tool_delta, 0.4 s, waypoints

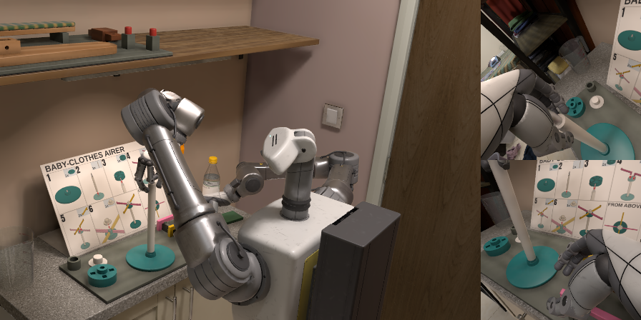R -78 828 1526, -30 76 -57, -88 0 47, 44, tips 14 21 134, 26 81 135, 6 81 135, -11 43 71. L -209 661 1467, -1 100 0, 77 0 64, 28, tips 15 -29 134, 25 -73 135, 6 -73 135, -11 -44 71. Base. Camera 922, 3 36 93, 100 -8 0

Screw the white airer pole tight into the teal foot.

R501500500500500500501t500499500i500500500m500500500r500500500 L498499500500499497499t500500500i500500500m500500500r500500500 B500500500
